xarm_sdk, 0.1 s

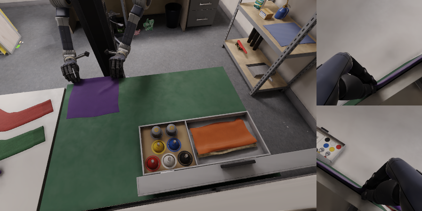R 277 -101 15, 85 25 -47, 45 14 88, 0, tips 14 39 126, 19 53 126, 4 51 127, -13 47 122, -28 49 109. L 277 88 16, 86 -21 -47, -46 11 -88, 0, tips 14 -42 126, 21 -51 126, 5 -50 127, -13 -47 121, -28 -49 109. Base. Camera 901 256 638, -53 7 -84, 15 99 -1
right.set_servo_cartesian([277.2, -100.7, 15.1, 118.2, 0.1, 106.5])
right.set_gripper_position(0)
right.move_thumb(14.0, 39.0, 126.3)
right.move_index(19.1, 53.0, 126.2)
right.move_middle(3.8, 51.5, 126.9)
right.move_ring(-12.8, 47.0, 121.9)
right.move_little(-27.9, 49.2, 108.7)
left.set_servo_cartesian([277.0, 88.1, 16.0, -118.0, 0.1, -103.5])
left.set_gripper_position(0)
left.move_thumb(13.7, -41.5, 125.7)
left.move_index(20.8, -51.0, 125.8)
left.move_middle(5.3, -50.2, 126.6)
left.move_ring(-12.5, -46.8, 121.2)
left.move_little(-27.8, -48.6, 109.5)
base.move(0.0, 0.0, 0.0)

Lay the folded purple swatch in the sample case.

right.set_servo_cartesian([278.2, -100.7, 18.0, 118.4, 0.0, 106.5])
right.move_thumb(18.1, 70.3, 114.4)
right.move_index(19.5, 33.9, 119.1)
right.move_middle(4.6, 41.7, 121.5)
right.move_ring(-12.8, 46.9, 121.9)
left.set_servo_cartesian([277.4, 88.4, 18.3, -118.5, -0.1, -103.5])
left.move_thumb(17.9, -70.5, 114.2)
left.move_index(19.4, -34.7, 119.0)
left.move_middle(5.1, -40.3, 121.7)
left.move_ring(-12.5, -46.6, 121.1)
left.move_little(-27.5, -49.4, 109.4)
